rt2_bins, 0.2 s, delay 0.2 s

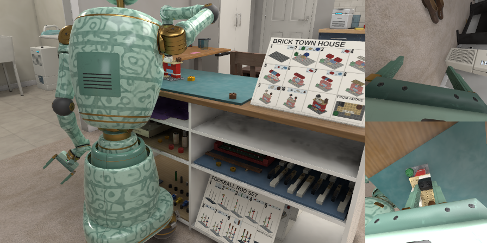R 540 -101 932, 1 -1 -100, 77 -63 2, 30. L 18 392 362, -43 63 -64, -5 70 72, 110. Base. Camera -1089 -561 1148, 91 21 -36, 22 -97 -1

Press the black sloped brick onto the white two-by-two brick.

0 127 128 120 128 128 128 252 128 128 128 128 128 128 0 128 128 128
